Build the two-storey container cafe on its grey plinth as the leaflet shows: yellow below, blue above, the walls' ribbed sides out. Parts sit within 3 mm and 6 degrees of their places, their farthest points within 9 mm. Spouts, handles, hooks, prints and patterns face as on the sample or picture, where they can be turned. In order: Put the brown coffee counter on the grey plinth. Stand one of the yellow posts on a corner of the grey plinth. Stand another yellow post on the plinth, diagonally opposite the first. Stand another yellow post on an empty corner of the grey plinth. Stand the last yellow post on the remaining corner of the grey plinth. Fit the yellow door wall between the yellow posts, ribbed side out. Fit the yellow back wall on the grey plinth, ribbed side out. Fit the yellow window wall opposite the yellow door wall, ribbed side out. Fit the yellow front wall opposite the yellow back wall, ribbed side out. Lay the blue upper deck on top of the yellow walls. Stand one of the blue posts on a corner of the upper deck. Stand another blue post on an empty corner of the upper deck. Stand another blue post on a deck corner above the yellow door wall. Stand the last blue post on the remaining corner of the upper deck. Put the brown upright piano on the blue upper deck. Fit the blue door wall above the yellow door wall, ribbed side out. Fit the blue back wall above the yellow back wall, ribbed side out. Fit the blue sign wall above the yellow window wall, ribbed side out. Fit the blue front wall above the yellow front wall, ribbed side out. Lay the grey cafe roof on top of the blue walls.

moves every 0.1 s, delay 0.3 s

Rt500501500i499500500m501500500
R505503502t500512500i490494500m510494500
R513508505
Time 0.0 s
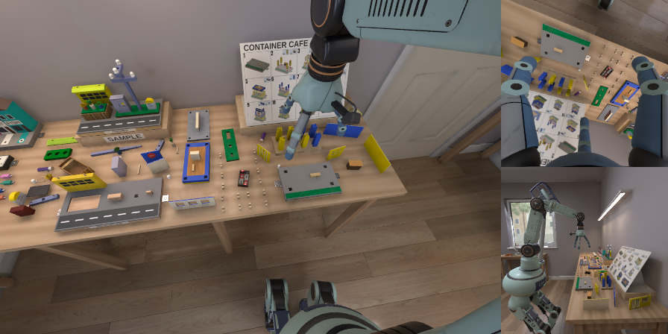C558 R532591335500600501400500504142t500418647i571541647m429541647e551505253

R523516508t500511500i491495500m509495500
R533522512t500507499i491495499m509495499
R539525514t500506500i491495500m509495500
R541527515t500505500i491495500m509495500
R541527515t500506500i490494500m510494500
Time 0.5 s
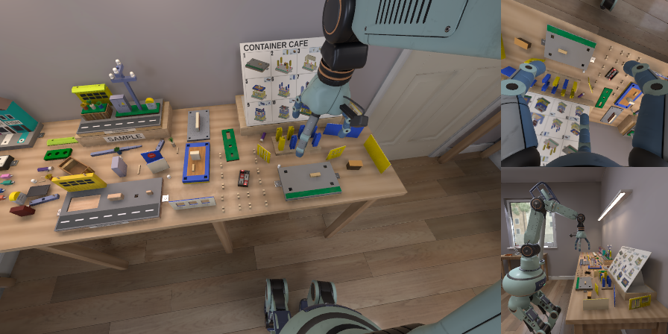C558 R544599340500600500400500504116t500433647i557533647m443533647e552507257

R541527515t500507500i490494500m510494500
R541527514t500508500i490494500m510494500
R540526514t500508500i490494500m510494500
R541526515t500508500i490494500m510494500
R541527515t500508500i490494500m510494500
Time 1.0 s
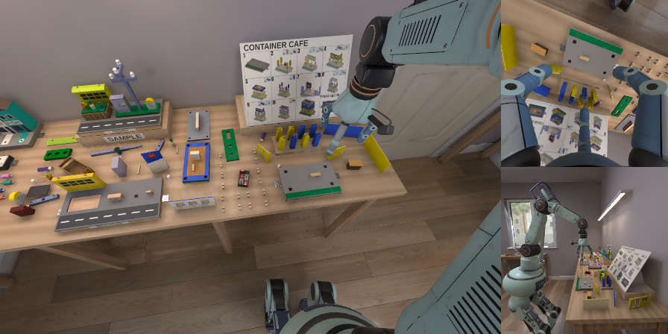C558 R565612347500600500400500504091t500442647i544526647m456526647e556512269

R540527515t500508500i489494500m511494500
R540527515500500500500t500511500i489494500m511494500
R538530514t500512500i495497500m505497500
R534535512t500512500i495497500m505497500
R526540509t500512500i497498500m503498500
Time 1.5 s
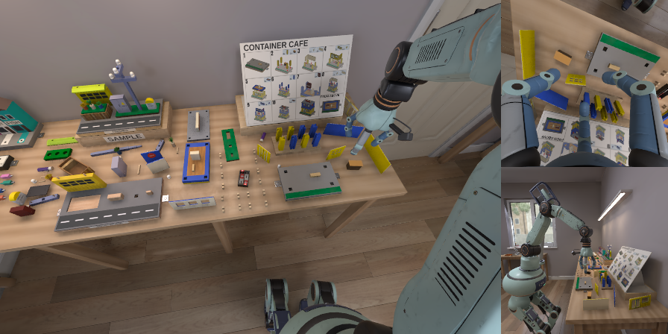C558 R587627355500600499400500504060t500454647i530517647m470517647e565521283

R518544507t500503499i494497498m506497498
R510539504t500511496i484491493m516491493
R504529501t500504499i495497498m505497498
R501516500t500512497i489493496m511493496
R500506500t500499502i508505504m492505504
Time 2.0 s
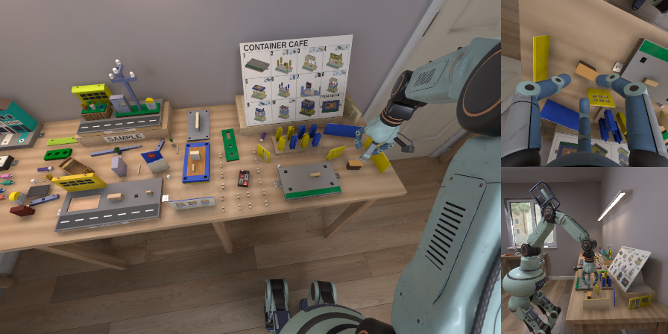C558 R600648360499600499400499504037t500468646i521512645m479512645e574534295

hold
hold
R499501499
R499508498
R499516498i501500500m499500500
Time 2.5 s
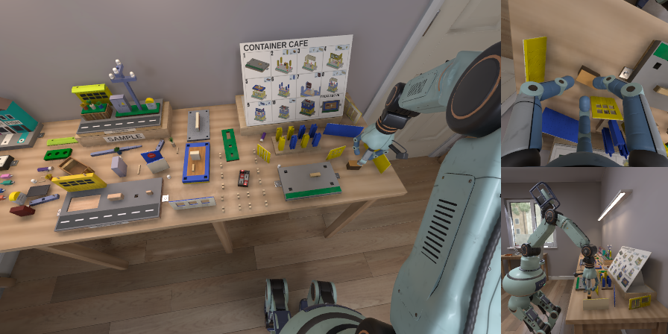C558 R600653360500600500400500504038t500472646i523514647m477514647e574536297

R500517498
R500515499
R500513500
R500510501
R500506500
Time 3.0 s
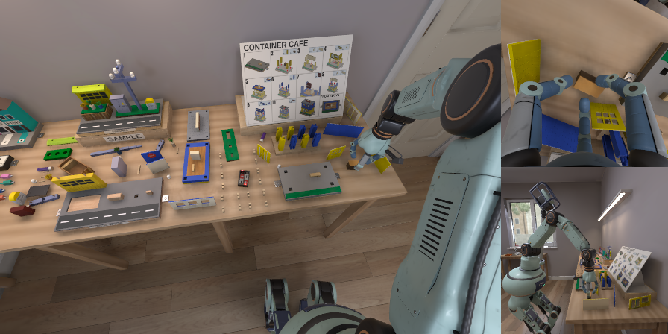C558 R600660359500600500400500504040t500472646i524514647m476514647e575539299

hold
R500501500
hold
hold
hold
Rt500505500i495497500m505497500
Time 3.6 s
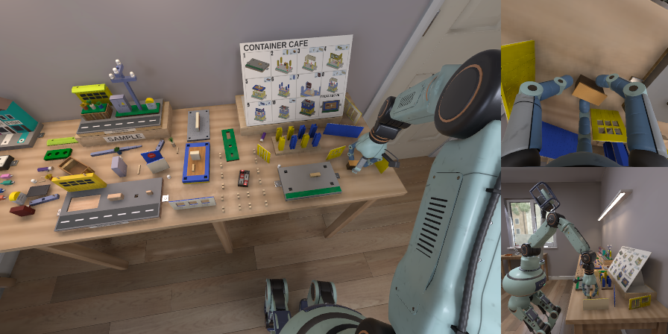C558 R600663359500600500400500504040t500472646i524514647m476514647e576541300

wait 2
Rt500505500i495497500m505497500
Rt500505500i495497500m505497500
Ri495497500m505497500
Rt500505500i495497500m505497500
Rt500502499i496498498m504498498
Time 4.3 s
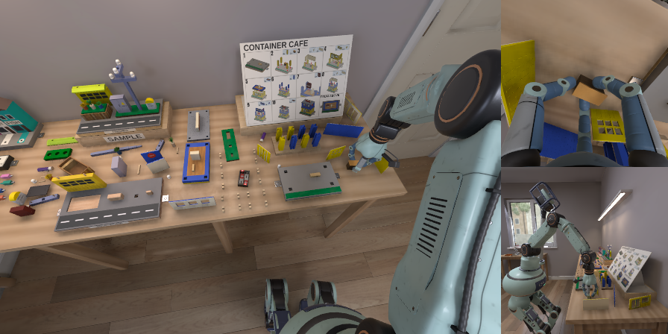C558 R600663359500600500400500504025t500479646i518510647m482510647e575541300

Rt500505497i492496495m508496495
Rt500508496i487493492m513493492
Ri487494493m513493493
Rm513494494
Ri487496494m513496494
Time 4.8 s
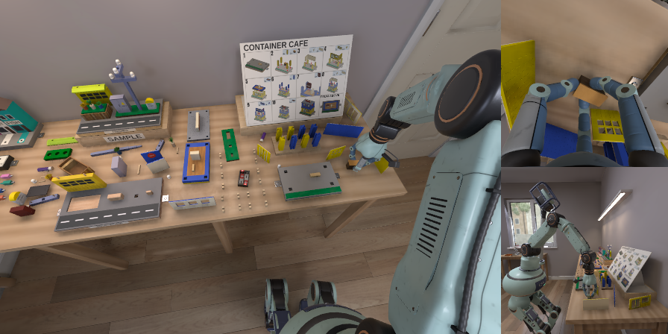C558 R600663359500600500400500504018t500483645i516507646m484508646e575541300

Rt500504498
Ri486496494m514498494
R500496500i486497494
R500490500
R500480500m514498494
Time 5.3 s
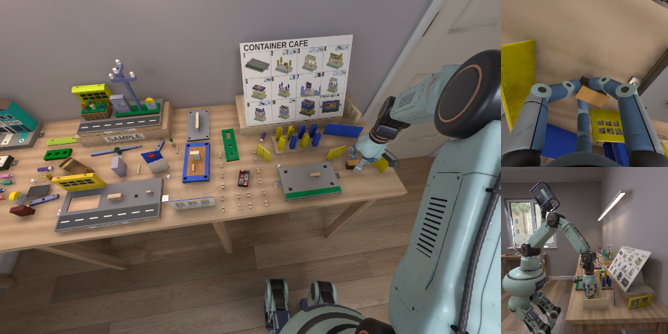C558 R600663359500600500400500504016t500485645i516507646m485506646e575541300

R500470500m514499494
R497462499t500503499
R493456498500499500500i486497494
R482463495500497501500
R468477491500495501500t500502499
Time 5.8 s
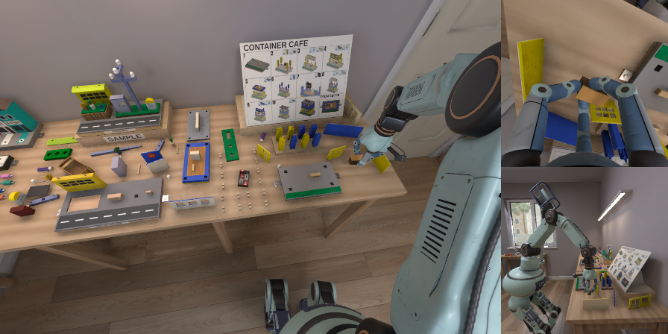C558 R599650359500600500400500504016t500486644i516507646m485507646e573534295

R457489488499494501500m514499494
R454496486499494502500i486498494
R454501486499493502500
R454503487500493502500i485498494
R459511488500494502500
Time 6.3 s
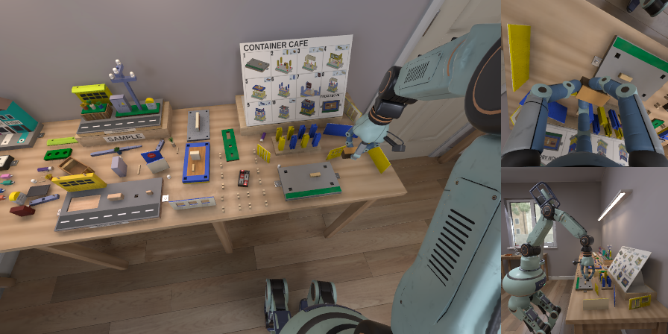C558 R579638353498600500400498494016t500486645i516507646m485507646e564524286

R469526491499496502500t500501499
R482531495499498501500m515499494
R493527498
R499517499t500501500m515500494
hold
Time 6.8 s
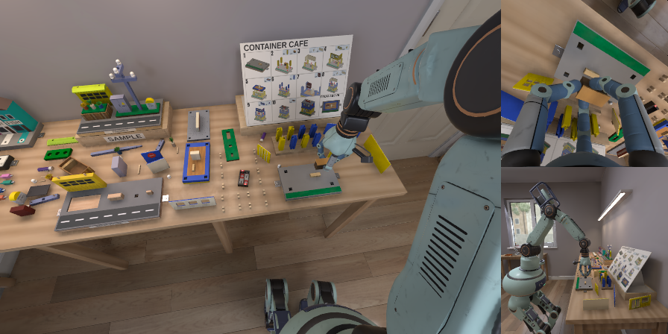C558 R562648348496600499401496486016t500485644i516508646m485507646e558524287

Ri485498493
hold
Ri484498493
R500503500
R500507500499501499500m515499494
R500508501499502498500
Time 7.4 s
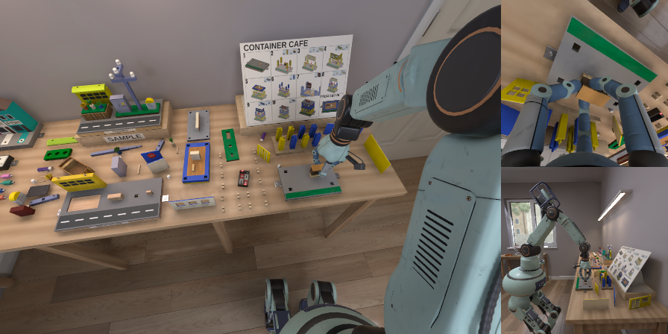C558 R562652348496600499401496486016t500486645i516508646m485508646e558526290

R500505501
R500503500
R500504499
R500504500t500499500
R500504500
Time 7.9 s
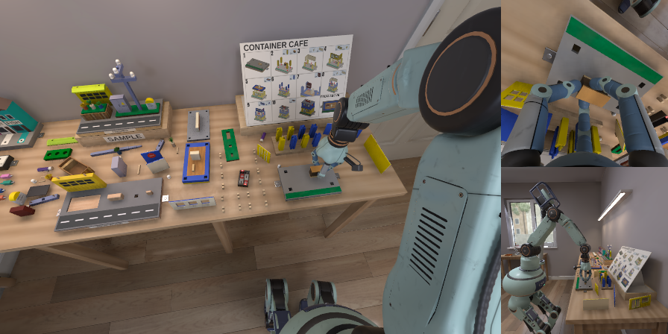C558 R562655348498600498401497488016t500486645i515508646m485508646e558528292

R500503500
R500502500t500505498i488494494m512494494
hold
hold
Ri487495494
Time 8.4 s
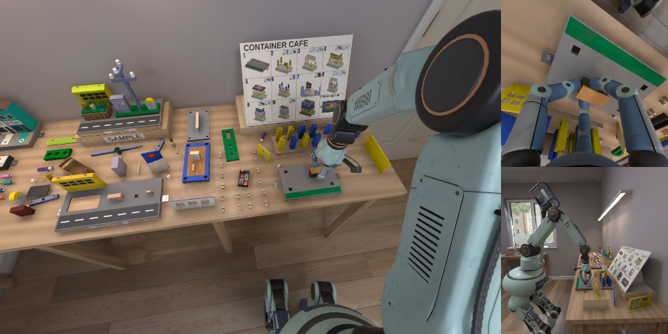C558 R562657348498600498401497488017t500485645i516508646m485508646e558529293

R500501500m513496494
R500503500501499500500
R500504500
R500504500
R500504500m513497494
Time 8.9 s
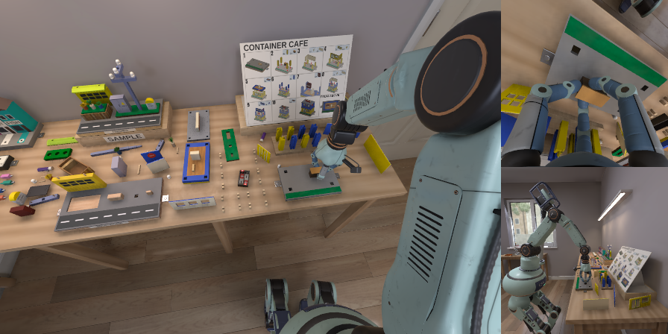C558 R562657348498600498401497487016t500486644i516507646m485506646e558529293

R500503500i487496494
R500504500
hold
hold
Rm512498495
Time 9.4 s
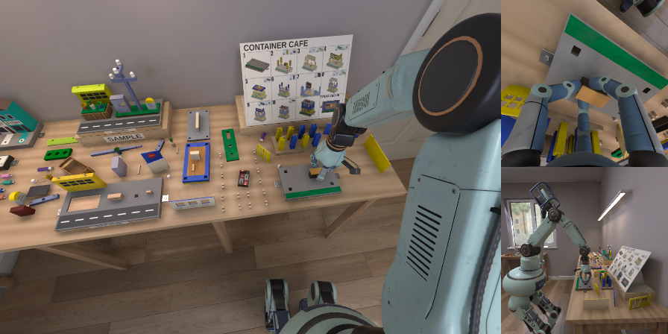C558 R562659348498600499401498487015t500486644i516506646m485506645e558529294

hold
Rt500502499i493499498m506499498
Rt500499500i499500500m501500500
Rt500498500i502501500m498501500
Rt500495500i503502500m497502500
Rt500491501i507505500m493505500
Rt500491501i507507500m493507500
Rt500492502i505505501m495505501
Ri502503500
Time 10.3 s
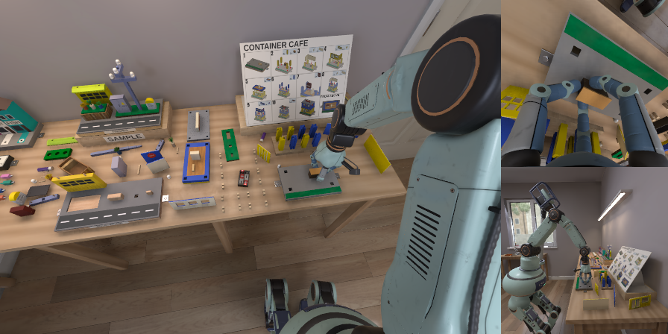C558 R562659348498600499401498487023t500481645i519508646m482508646e558530294

Rm499501501
Rm500501500
Rt500499500
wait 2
R500488500
R500476500
R496463504500506500500
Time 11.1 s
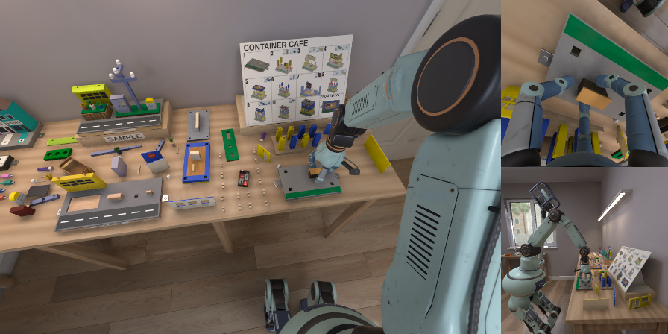C558 R562659348498600499401498487038t500473646i524513646m477513646e558530294

R491458509500513500500
R483467516500523500500
R477482522500531500500
R475492525499535499500
R475497525499536499500
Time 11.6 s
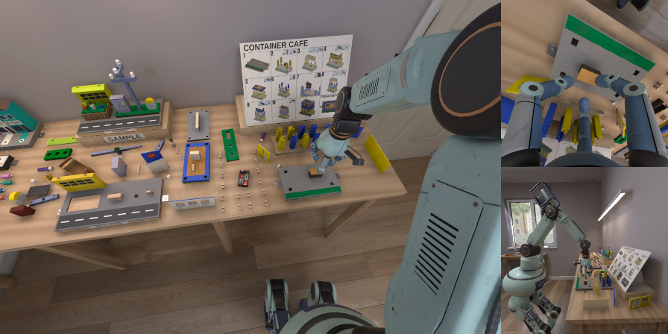C558 R558642352498600500400498507038t500473646i524513646m477513646e556523286

R475498525500537500500
R474498525500537500500
R475499525500536500500
R475499525500535499500
R475498525500536499500
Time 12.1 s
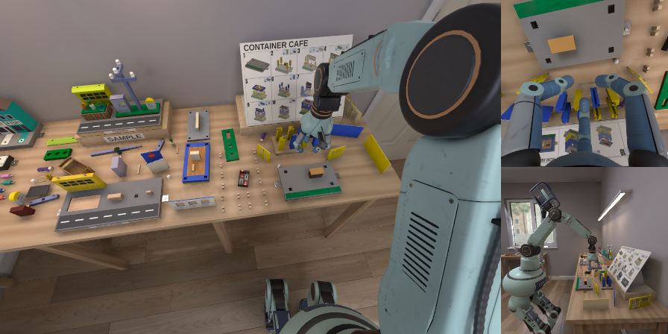C558 R544639366499600500427499568038t500473646i524513646m477513646e550529293

R477500523500534500500
R482505517500526500500
R489509510500515500500
R495507505501507500500
hold
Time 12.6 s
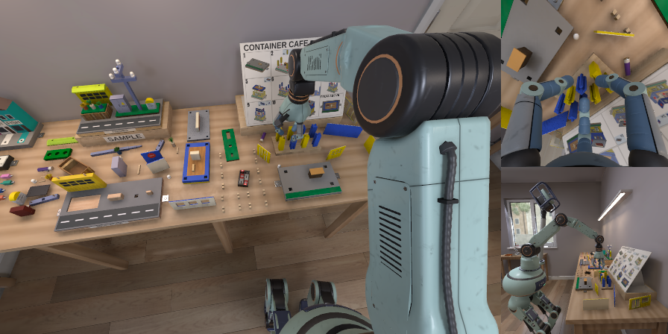C558 R532639377500600500476500597038t500473646i524513646m477514646e544538301

hold
hold
R500506500t500502500i498499500m502499500
R500512499500501500500t500505499i494497498m506496498
R500516499t500501500i498499500m502499500
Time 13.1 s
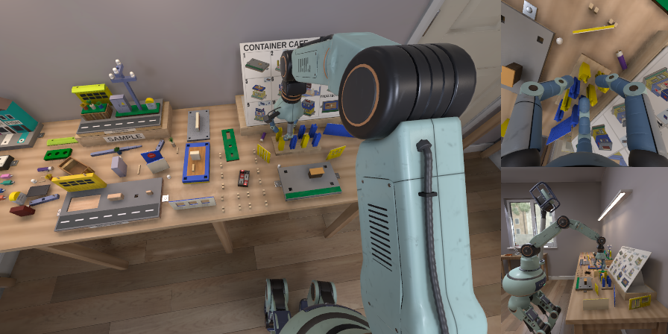C558 R530641379500600500486500599038t500473646i524513646m477514646e543540302

R501517500t500505499i494497498m506496498
R501516500t500501500i499500500m501500500
R500512500t500505498i495497498m505497498
R499508500t500498501i502501502m497502502
R500504500
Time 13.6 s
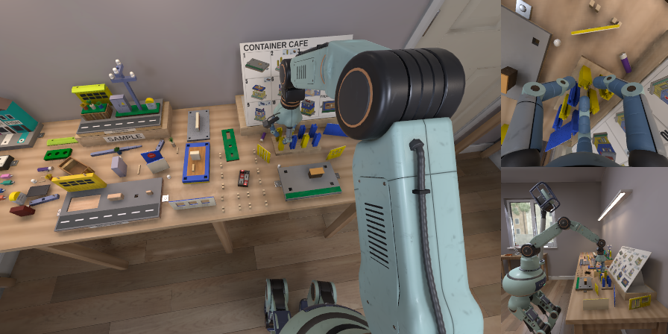C558 R531649379500600500486500599027t500478646i519511645m482510645e543543304

R500502500m496502502
hold
Ri501501500
hold
Rt500505500i495497500m505497500
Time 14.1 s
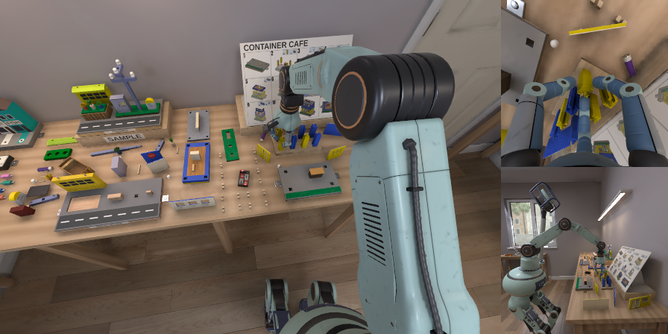C558 R530651379500600500486500599031t500476647i520512647m480512647e543544305

Ri495497500
Rt500505500
Rt500505500i495497500m505497500
Rt500505500i495497500m505497500
Rt500505500i499500500m501500500
Rt500501499i497499498m503499498
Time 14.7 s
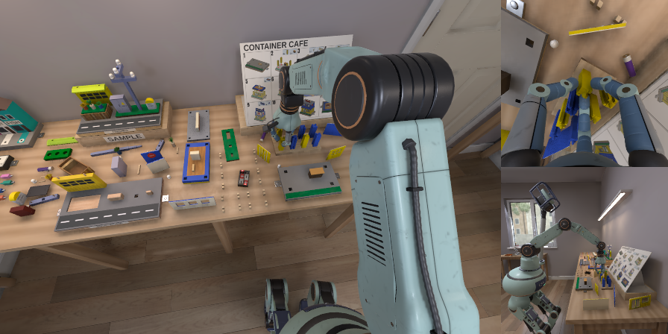C558 R530651379500600500486500599021t500482647i516509647m484509647e543544305

Rt500504498i492496496m508496496
Rt500507496i487493493m513493493
Rt500509496i485492493m515492493
Rm514494493
Ri486494493
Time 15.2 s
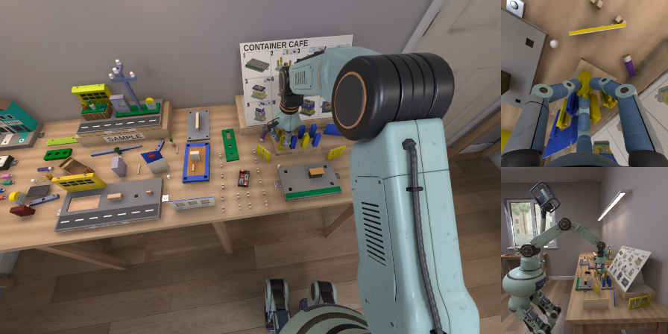C558 R530651379500600500486500599015t500486646i515507647m485507647e543544305

Rt500506497i486495493m514495493
Rm515495493
Ri485496493
R500498500
R500492500
R500483500
